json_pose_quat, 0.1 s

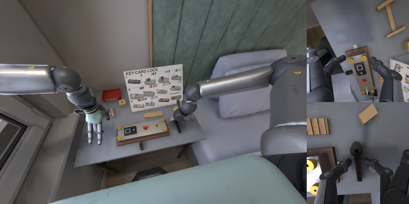R 439 -242 41, 21 -1 -98, 0 -100 1, 29, tips 0 -24 145, 23 103 129, 0 23 147, -23 103 129. L 436 190 154, 0 0 -100, 95 -32 0, 59, tips 0 39 145, 23 -100 131, 0 -38 147, -23 -99 132. Base. Camera 130 -16 656, 63 -13 -77, -20 -98 0
{"right": {"position": [0.439, -0.242, 0.041], "rotation": [0.007, 0.994, -0.001, 0.108], "gripper": 0.029, "thumb": [0.000, -0.024, 0.145], "index": [0.023, 0.103, 0.129], "middle": [0.000, 0.023, 0.147], "ring": [-0.023, 0.103, 0.129]}, "left": {"position": [0.436, 0.190, 0.154], "rotation": [0.002, 0.814, 0.581, 0.000], "gripper": 0.059, "thumb": [0.000, 0.039, 0.145], "index": [0.023, -0.100, 0.131], "middle": [0.000, -0.038, 0.147], "ring": [-0.023, -0.099, 0.132]}, "base": [0.000, 0.000, 0.000]}

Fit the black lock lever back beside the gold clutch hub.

{"right": {"position": [0.439, -0.242, 0.032], "rotation": [0.006, 0.994, -0.001, 0.109], "gripper": 0.030, "middle": [0.000, 0.022, 0.147], "ring": [-0.023, 0.102, 0.129]}, "left": {"index": [0.023, -0.103, 0.129], "ring": [-0.023, -0.103, 0.128]}, "base": [0.000, 0.000, -0.001]}
